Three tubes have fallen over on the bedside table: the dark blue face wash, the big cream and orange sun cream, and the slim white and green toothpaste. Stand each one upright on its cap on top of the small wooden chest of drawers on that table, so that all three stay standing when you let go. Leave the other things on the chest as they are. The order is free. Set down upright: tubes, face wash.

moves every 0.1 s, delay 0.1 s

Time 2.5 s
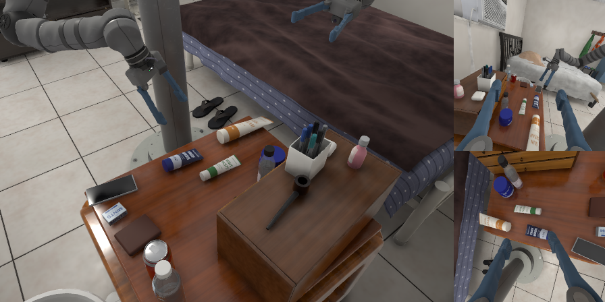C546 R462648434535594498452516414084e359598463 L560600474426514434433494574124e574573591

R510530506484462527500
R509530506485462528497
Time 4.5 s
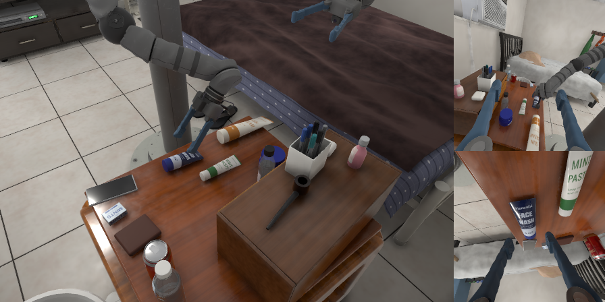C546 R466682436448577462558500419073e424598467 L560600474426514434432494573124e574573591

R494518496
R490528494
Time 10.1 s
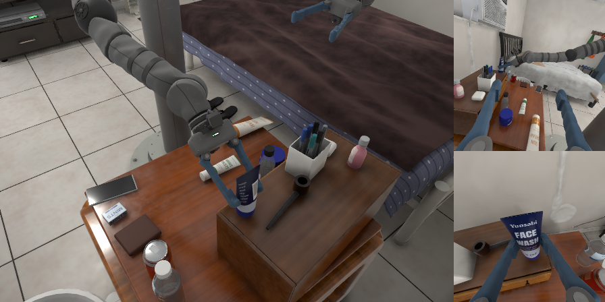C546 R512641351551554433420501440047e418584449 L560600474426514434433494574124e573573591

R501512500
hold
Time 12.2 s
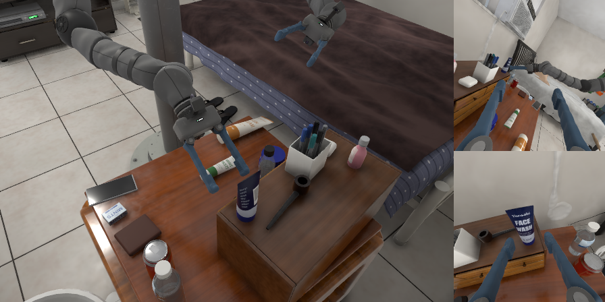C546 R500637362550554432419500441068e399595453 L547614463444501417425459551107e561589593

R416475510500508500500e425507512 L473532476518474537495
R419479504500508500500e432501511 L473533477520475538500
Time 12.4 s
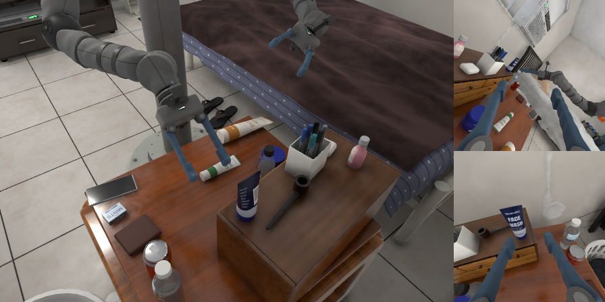C546 R489632365548554430417500444068e387598455 L543619458456499410428440536102e554595595

R426483499500507500500 L472534477521476539494
R440487497 L471535477522477539500
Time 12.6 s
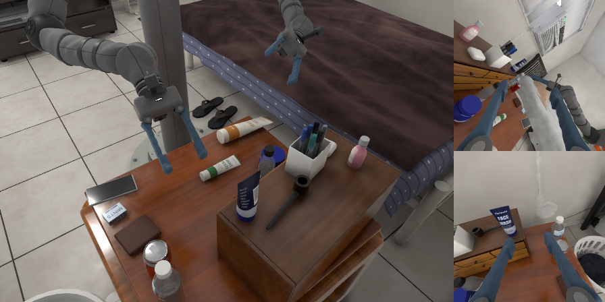C546 R476629366545554428415500447068e376599457 L538624455469501405438424520097e548600596

R455491496500503500500 L471535477523478540495
R473494497 L471536477524480539500
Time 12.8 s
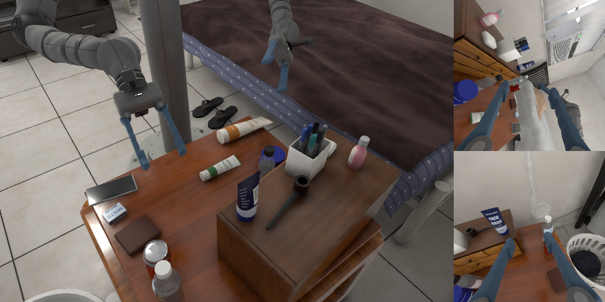C546 R465626366542554427413500450068e367598459 L534629451480506402455411503091e544603595

R486497498 L470537477526482539494
L469539478527484537500
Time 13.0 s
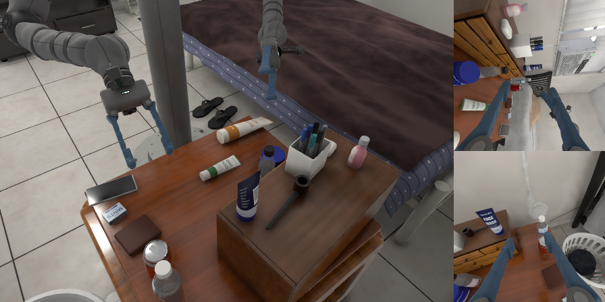C546 R459625366542554426413500451068e362597459 L529634447489515402476404488086e542605592

L468540478529486536495e509504456
L467540479530488534500
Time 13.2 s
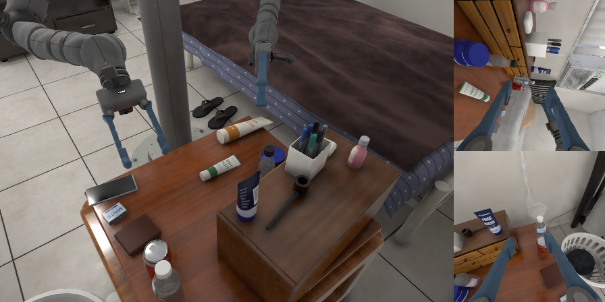C546 R458625366541554426413500451068e361596459 L525640443493527404499404473080e543606587

L467540480531490533495
L466540481533493531500
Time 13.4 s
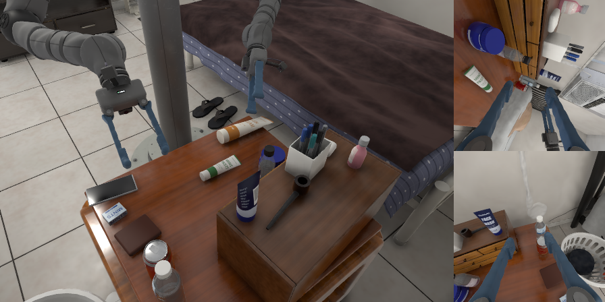C546 R458625365541554426413500451068e361596459 L520647440494540409519411460075e544607580

L467539481534495529495
L469538482535497526500
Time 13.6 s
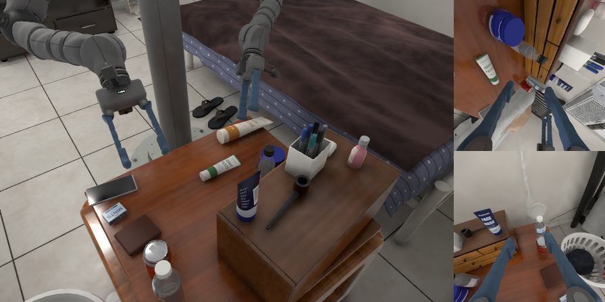C546 R458625365541554426413500451068e361597459 L515653437490553416536423447070e545607571

L470537483535498524495
L471536484535499522500
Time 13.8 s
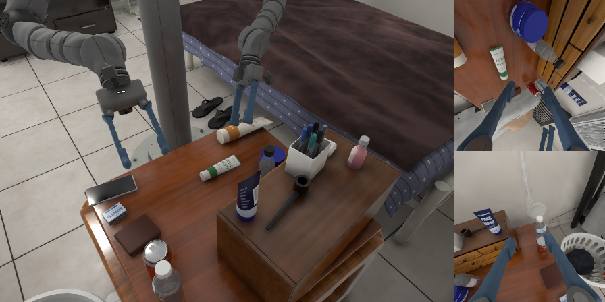C546 R458625365541554426413500451068e362597459 L510659433483566427548441436065e546605560

L472535485535499520500
L474535486533498517500
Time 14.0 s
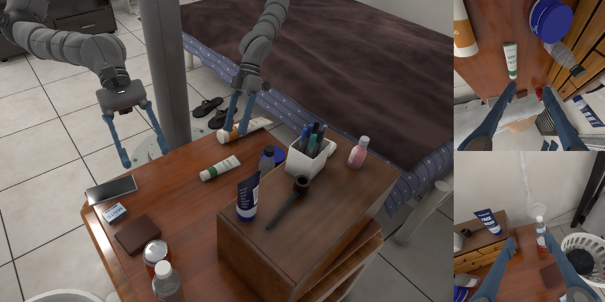C546 R458625365541554426413500451068e362597459 L505666431475576440555460427060e546603549

L476535488529498514500
L481533491521498510500
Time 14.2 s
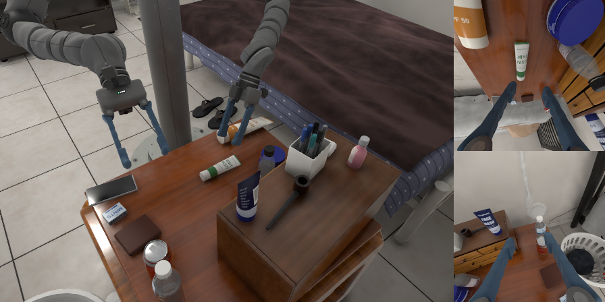C546 R458625365541554426413500451068e362597459 L501671428467583454559480422060e544601538

L486529493
L492520496506499502500
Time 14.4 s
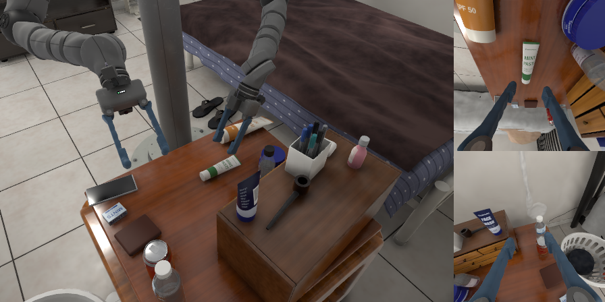C546 R458625365541554426413500451068e362597459 L497677427462586465560495420060e539600528

hold
hold
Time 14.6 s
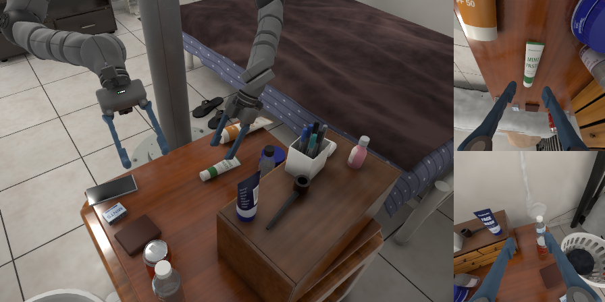C546 R458625365541554426413500451068e362597459 L496681426460586469561499421060e535599525

L500501500500500500500
hold
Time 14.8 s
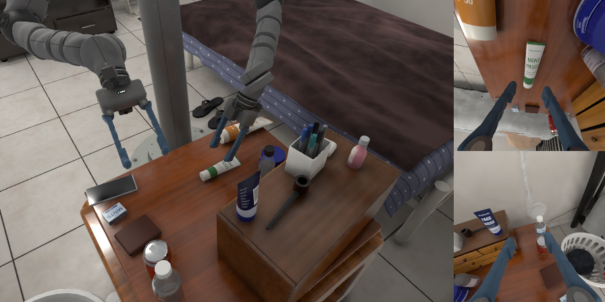C546 R458625365541554426413500451068e361596459 L495682426460587470561500421060e534599524

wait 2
L498509499
L495519496
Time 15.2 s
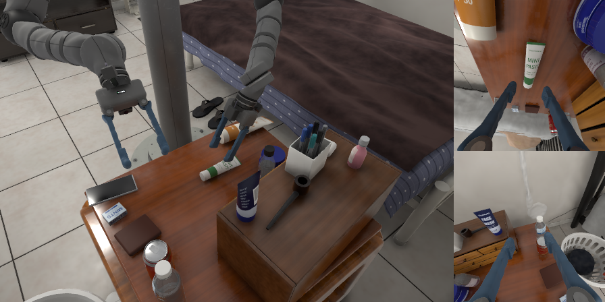C546 R458625365541554426413500451068e361596459 L495682426460587470561500421060e534599524

L492530494
L490536492
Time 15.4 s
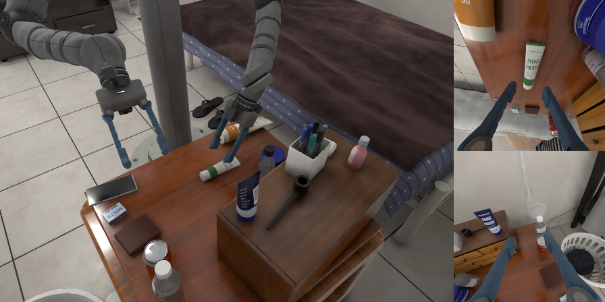C546 R458625365541554426413500451068e361596459 L495684425460587470561500421060e533600523

L491535493
L492531494
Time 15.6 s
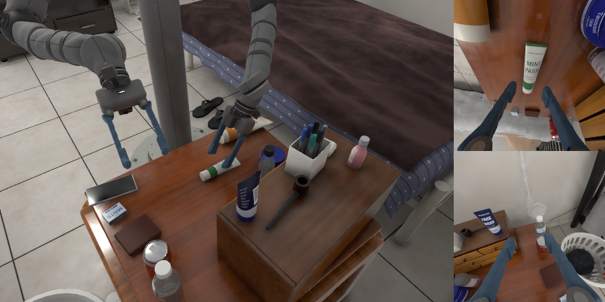C546 R458625365541554426413500451068e361596459 L493689424460586470561500420060e528600520

L494524495
L495519496
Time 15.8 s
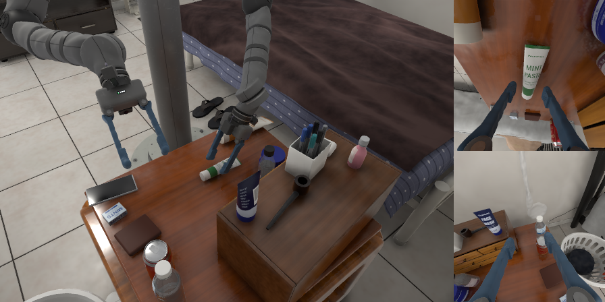C546 R458625365541554426413500451068e361596459 L492695423460586470561501420060e523600517

L497512497
hold
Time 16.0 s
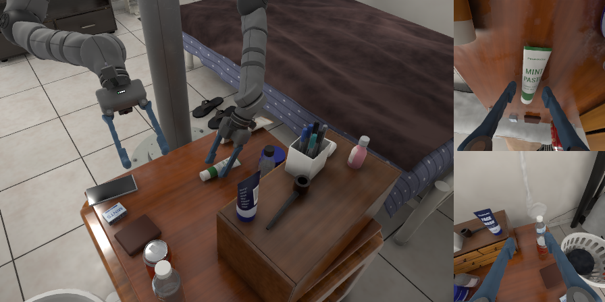C546 R458625365541554426413500451068e361596459 L491698422460586470561500420060e519599514

hold
hold
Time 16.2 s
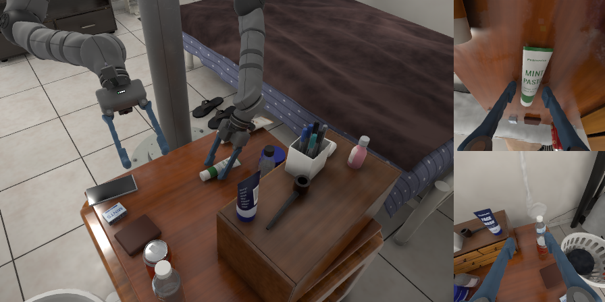C546 R458625365541554426413500451068e361596459 L491699422460586470561500420060e517598513

hold
L500500500500500500471
hold
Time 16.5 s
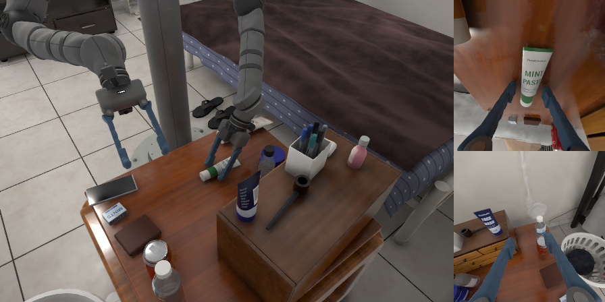C546 R458625365541554426413500451068e361596459 L491700422460587470561500421060e517598513

hold
hold
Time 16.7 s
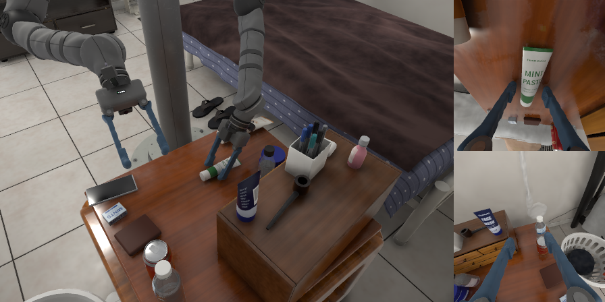C546 R458625365541554426413500451068e361596459 L491700422460587470561500421058e517598513

hold
hold
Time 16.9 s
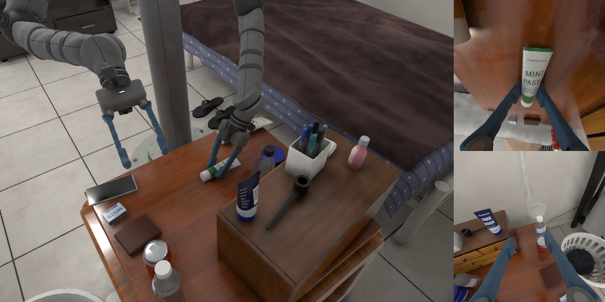C546 R458625365541554426413500451068e361596459 L491700422460587470561500421033e517598513

L500499500
L500492500500500500497
L501482501
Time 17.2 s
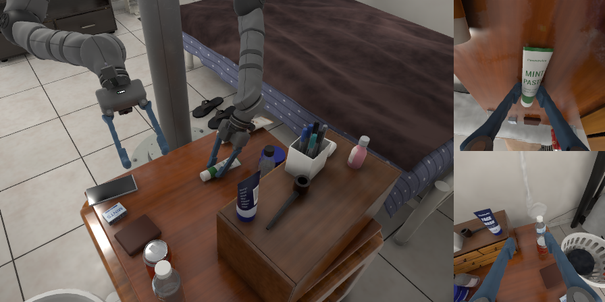C546 R458625365541554426413500451068e361596459 L491700422460587470561500421033e517598513

L503469502
L504459504
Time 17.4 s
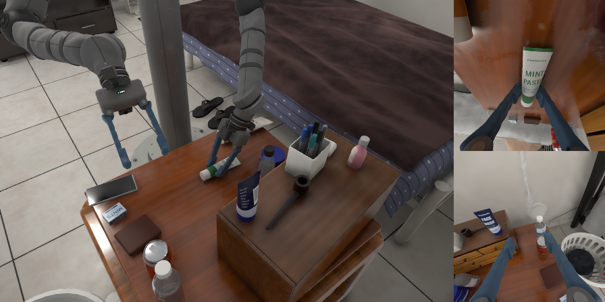C546 R458625365541554426413500451068e361596459 L491698422460587470561500421032e519599514

L504458504
L503464504
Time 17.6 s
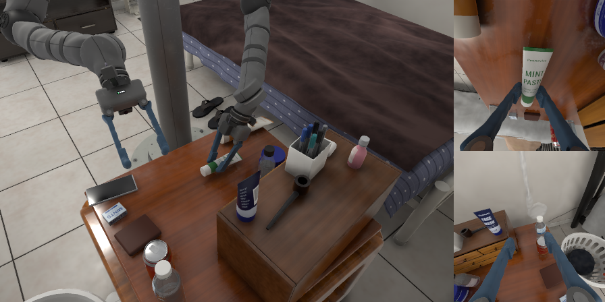C546 R458625365541554426413500451068e361596459 L491692422461587469561500421032e525600518

L502476502
hold
